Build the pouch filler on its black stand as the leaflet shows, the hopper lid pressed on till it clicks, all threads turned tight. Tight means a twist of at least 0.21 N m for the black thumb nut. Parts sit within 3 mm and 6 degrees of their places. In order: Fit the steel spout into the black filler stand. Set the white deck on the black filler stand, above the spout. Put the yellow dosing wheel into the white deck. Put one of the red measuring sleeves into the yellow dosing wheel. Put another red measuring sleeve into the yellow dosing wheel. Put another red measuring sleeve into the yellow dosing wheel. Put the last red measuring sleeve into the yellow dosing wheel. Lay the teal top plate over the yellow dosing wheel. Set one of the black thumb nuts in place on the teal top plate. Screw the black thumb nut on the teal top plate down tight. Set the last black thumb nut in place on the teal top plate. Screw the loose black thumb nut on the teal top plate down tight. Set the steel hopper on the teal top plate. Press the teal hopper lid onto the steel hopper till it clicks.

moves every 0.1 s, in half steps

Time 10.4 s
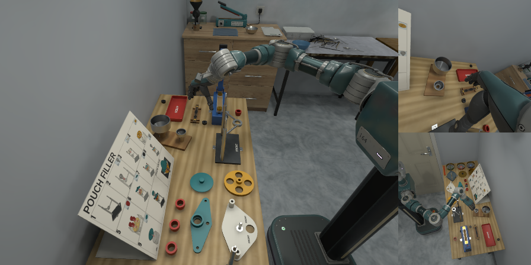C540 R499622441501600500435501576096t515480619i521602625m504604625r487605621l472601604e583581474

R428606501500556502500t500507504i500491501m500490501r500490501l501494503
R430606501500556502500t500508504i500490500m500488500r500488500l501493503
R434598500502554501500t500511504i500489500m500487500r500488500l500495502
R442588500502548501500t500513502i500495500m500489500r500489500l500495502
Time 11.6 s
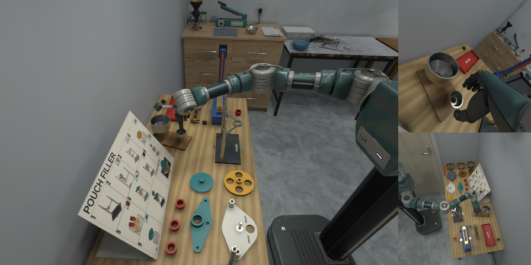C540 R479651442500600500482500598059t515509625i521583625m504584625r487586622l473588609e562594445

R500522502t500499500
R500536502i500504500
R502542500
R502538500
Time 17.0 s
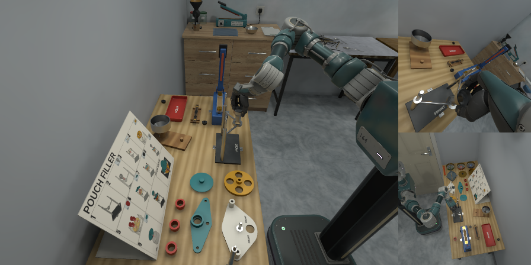C540 R542624433501600501458499591040t515519624i521574626m503574625r488568622l472570609e594562478

R503508497
R503508497
R501510498
R502510500
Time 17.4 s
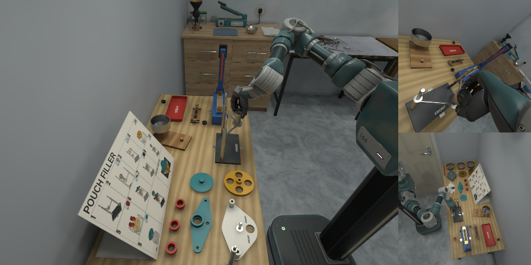C540 R542626433501600502458499591040t515519624i521574626m503574625r488568622l472570609e593562478

R502510500
R503510497
R503510497
R501510498
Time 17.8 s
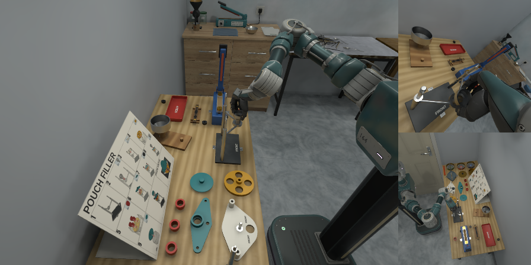C540 R542629433501600502458499591040t515519624i521574626m503574625r488568622l472570609e593563478

R501510498
R501510498
R503510497t500522495m502491497
R503510497
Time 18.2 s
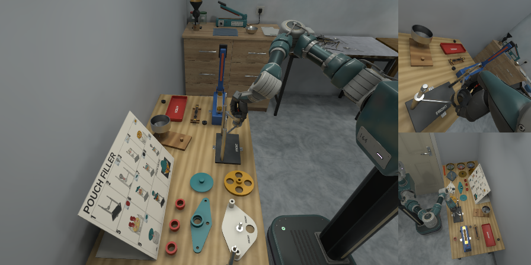C540 R542631433501600502458499591040t515519624i521574626m504574625r488568622l472570609e592564478

R502510500
R502510500
R502508500
R503508497
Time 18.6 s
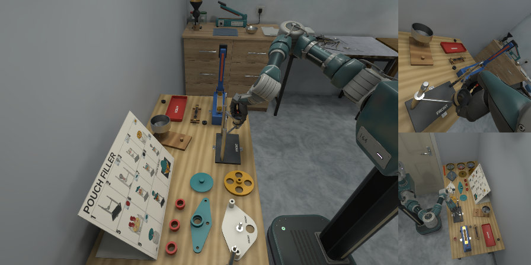C540 R542633433501600502458499591040t514519624i522574626m505574625r488568622l472570609e592565478

R501510498
R501508498
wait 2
Rt501511498i499493498m500496499
Rt501500500i500499500m500499500
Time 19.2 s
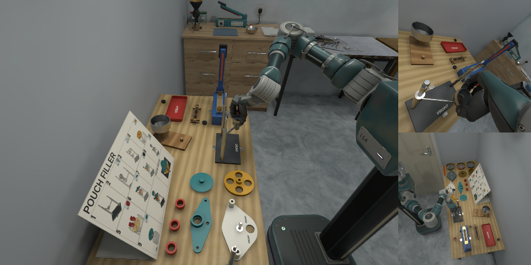C540 R542635433501600502458499591041t514518624i521574626m505575625r488568622l472570609e591566478

Rt500499500i500501500m500501500r500501500l500501500
Rt500499500i500502500m500502500r500502500l500502500
Rt500499500i500502500m500503500r500503500l500503500
Rt500498500i500503500m500503500r500504500l500504500
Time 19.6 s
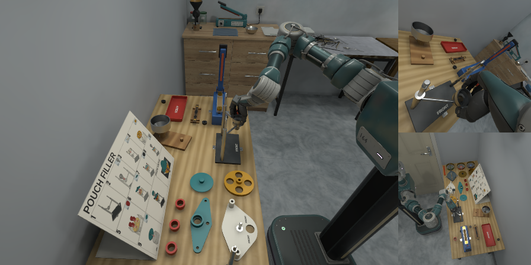C540 R542635433501600502458499591046t514516624i522577626m504577625r488570622l472572609e591566478

Rt500493500i500508500m500508500r500512500l500513500
Rt500488500i500512500m500512500r500514501l500518499
Rt501485500i500516500m500516500r500517501l500519497
Rt501483500i499516500m500517500r500520500l500516495
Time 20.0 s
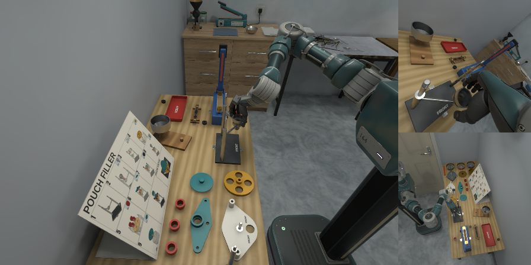C540 R542635433501600502458499591070t514505624i522589626m504590625r487585623l472590608e591566478

Rt501483499i499516499m500518500r500520499l500514494
Rt500484496i500515496m500517497r500518497l500511494
Ri500510496m500510497r500513496
Rt500494497i500507496l500504497
